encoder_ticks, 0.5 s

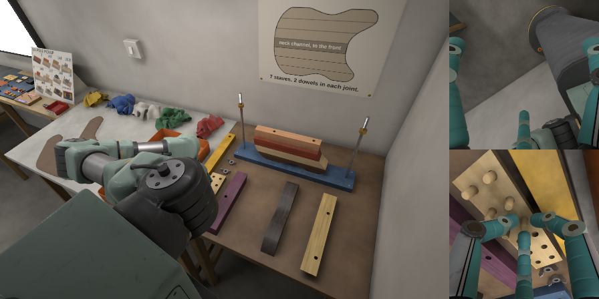R joints 78 -7 120 119 94 83 87, 294 -432 44, 0 0 -100, 63 -78 0, 18, tips 0 -17 147, 15 9 146, -15 9 147. L joints 129 40 -82 112 -100 136 -61, 340 178 532, 0 0 -100, 0 -100 0, 142, tips 0 82 147, 71 -41 147, -71 -41 147. Torso joints 475. Base. Camera -165 -105 787, 49 -52 -70, -80 -59 -11
2938,1967,3414,3404,3113,2987,3039,18,0,-17,147,15,9,146,-15,9,147,3512,2508,1116,3326,913,3597,1359,142,0,82,147,71,-41,147,-71,-41,147,475,0,0,2048

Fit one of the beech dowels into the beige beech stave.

2935,1968,3415,3402,3117,2987,3039,0,0,-5,147,9,5,146,-6,3,147,3512,2507,1116,3326,913,3597,1359,142,0,82,147,71,-41,147,-71,-41,147,476,0,0,2048
